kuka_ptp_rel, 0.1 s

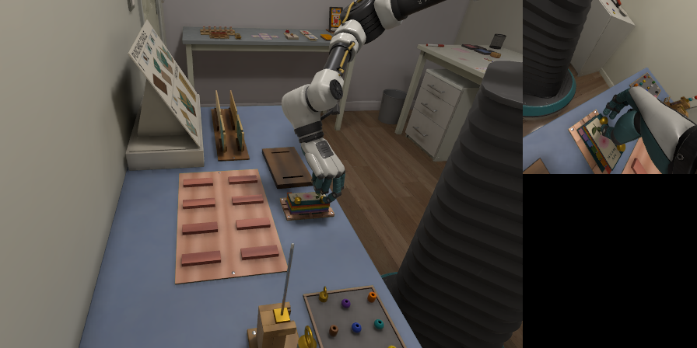R joints -26 61 104 94 -56 -76, 266 -385 824, 0 -1 -100, 33 95 0, 17, tips 15 30 124, 24 63 125, 6 63 125, -10 40 65, -22 40 57. Torso joints 435. Base. Camera 892 -176 1310, -70 -44 -57, -56 82 5

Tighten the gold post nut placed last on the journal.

PTP_REL {A1 4.87, A2 -3.66, A3 -2.62, A4 -2.79, A5 -10.05, A6 -7.64}
GRIP(17.5)
